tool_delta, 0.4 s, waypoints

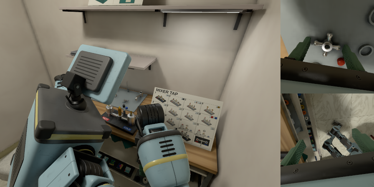R 33 470 313, 0 100 0, -30 0 -95, 110. L -342 662 1103, 0 100 0, 62 0 79, 75. Base. Camera 687, 1 51 86, 100 -1 0

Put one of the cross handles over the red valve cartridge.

R500500500 L500500503500500500477 B500500500
